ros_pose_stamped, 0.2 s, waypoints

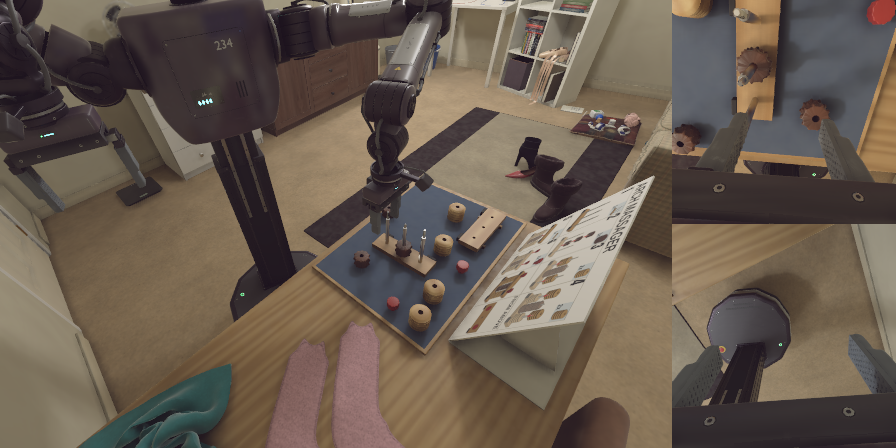R 367 -249 397, 0 0 -100, 0 -100 0, 110. L 437 249 150, 1 0 -100, 35 -94 1, 62. Base. Camera 901 -56 662, -68 26 -68, 43 90 -9
right_pose: {position: {x: 0.3675, y: -0.2488, z: 0.3972}, orientation: {x: -1.000, y: 0.000, z: 0.001, w: 0.000}}
right_gripper: {position: 0.1100}
left_pose: {position: {x: 0.4373, y: 0.2486, z: 0.1502}, orientation: {x: 0.984, y: 0.179, z: 0.002, w: 0.002}}
left_gripper: {position: 0.0621}
base: {forward: 0.0000, left: 0.0000, turn_left: 0.000}

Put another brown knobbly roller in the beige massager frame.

right_pose: {position: {x: 0.3680, y: -0.2495, z: 0.3969}, orientation: {x: -1.000, y: 0.000, z: 0.001, w: 0.000}}
left_pose: {position: {x: 0.4252, y: 0.2079, z: 0.1479}, orientation: {x: 0.984, y: 0.179, z: 0.000, w: 0.001}}
base: {forward: -0.0001, left: 0.0001, turn_left: 0.000}
